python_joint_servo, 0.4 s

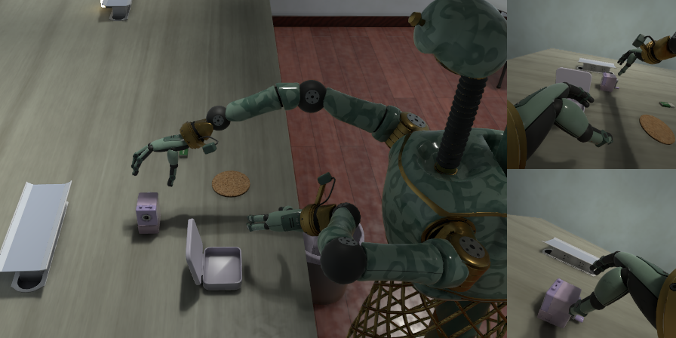R joints 113 16 27 47 -8 -13 -1, 647 -166 880, 34 36 -87, 94 -13 31, 69, tips 13 -1 105, 18 81 105, 3 81 105. L joints 108 16 66 132 25 75 -2, 392 -59 858, 30 -75 -58, -92 -38 1, 62, tips 13 -2 105, 18 -77 105, 3 -77 105. Torso joints 544. Camera 471 803 1719, -4 -76 -65, -100 4 2
right.servo_j([1.964, 0.287, 0.470, 0.812, -0.142, -0.235, -0.026])
right.gripper.move(0.069)
right.move_thumb(0.013, -0.001, 0.105)
right.move_index(0.018, 0.081, 0.105)
right.move_middle(0.003, 0.081, 0.105)
left.servo_j([1.893, 0.287, 1.146, 2.296, 0.443, 1.311, -0.027])
left.gripper.move(0.062)
left.move_thumb(0.013, -0.002, 0.105)
left.move_index(0.018, -0.077, 0.105)
left.move_middle(0.003, -0.077, 0.105)
torso.move(0.544)

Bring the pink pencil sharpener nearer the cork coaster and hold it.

right.servo_j([1.849, 0.161, 0.423, 0.558, -0.155, -0.311, -0.002])
right.move_thumb(0.013, -0.002, 0.105)
right.move_index(0.018, 0.081, 0.106)
left.servo_j([1.847, 0.143, 1.157, 2.221, 0.448, 1.380, 0.006])
left.move_thumb(0.013, -0.001, 0.105)
left.move_middle(0.003, -0.076, 0.105)
